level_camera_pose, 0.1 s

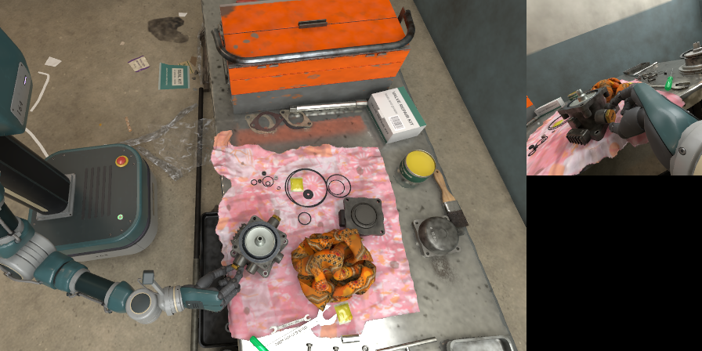R -59 830 116, 64 33 69, 76 -34 -55, 9, tips 5 31 124, 25 64 126, 6 45 76, -10 41 67, -21 40 60. Camera 862, 1 91 41, 100 -2 0
R485708279564533569576466445009t500500500i500500500m500500500r500500500l500500500

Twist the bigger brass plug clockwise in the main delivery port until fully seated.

R485708279564533569577466445000t509503498i493496498r500500501
